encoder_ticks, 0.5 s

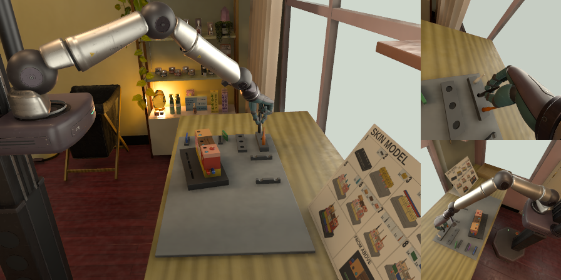R joints -22 73 8 54 26 16 -45, 697 371 113, 5 5 -100, 71 70 7, 3, tips 15 37 124, 23 54 125, 6 56 125, -9 40 58, -21 40 53. Torso joints 857. Base. Camera 516 -834 615, -1 90 -43, 100 -1 -4
1794,2882,2138,2661,2347,2226,1532,3,15,37,124,23,54,125,6,56,125,-9,40,58,-21,40,53,857,0,0,2048

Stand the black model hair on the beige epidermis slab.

1783,2625,2131,3034,2381,2081,1600,0,16,50,120,22,48,123,6,49,122,-10,42,57,-21,41,52,858,0,0,2048
